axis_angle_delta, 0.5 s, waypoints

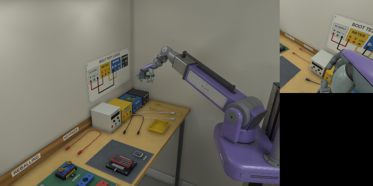R 530 -348 322, 10 41 -91, 97 -22 0, 12, tips 17 25 104, 18 69 106, 6 36 87, -9 31 78, -18 33 70. Base. Camera 442 953 845, 8 -91 -41, -100 -9 0

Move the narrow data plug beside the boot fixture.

position: -4.1 -4.9 -5.1; rotation: -0.78 0.17 0.60 6.1; gripper: 0.9; thumb: 0.0 0.3 0.0; index: 0.0 -0.3 -0.1; ring: 0.0 0.0 -0.2; little: 0.1 0.0 0.0
base: 0.0 0.0 0.0
